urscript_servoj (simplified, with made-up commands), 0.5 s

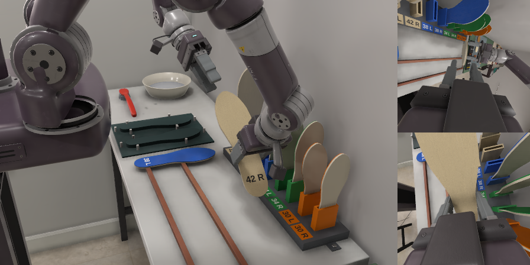R joints 16 24 66 60 48 55 -143, 436 -151 150, 0 63 -77, 100 0 -1, 56. L joints -3 30 7 132 104 48 -89, 407 8 272, 26 -74 -62, -1 -64 76, 34. Torso joints 804. Base. Camera 69 -830 598, 30 84 -46, 94 -34 0
right: servoj([0.2744, 0.4131, 1.1546, 1.0416, 0.8460, 0.9553, -2.4922])
right: rq_move(104)
left: servoj([-0.0608, 0.5210, 0.1266, 2.3008, 1.8166, 0.8392, -1.5583])
left: rq_move(164)
set_torso([0.804])
set_base([0.000, 0.000, 0.0000])

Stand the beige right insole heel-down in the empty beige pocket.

right: servoj([0.2754, 0.4130, 1.1547, 1.0418, 0.8462, 0.9560, -2.4931])
right: rq_move(114)
left: servoj([-0.0616, 0.5206, 0.1266, 2.3013, 1.8174, 0.8387, -1.5584])
set_base([0.000, -0.001, -0.0003])
